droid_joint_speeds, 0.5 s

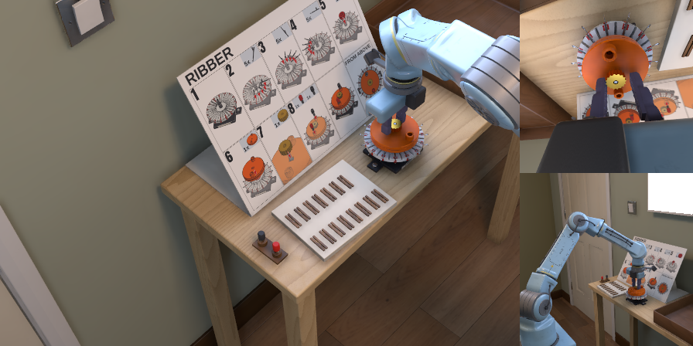R joints -27 43 -45 96 17 66 132, 596 -17 845, 1 0 -100, 1 100 0, 31. Torso joints 398. Camera 4 796 1887, 51 -40 -77, -69 -72 -8

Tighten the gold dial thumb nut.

[0.07, -0.06, 0.11, -0.04, -0.12, 0.01, -0.32, 0.57, 0.000]
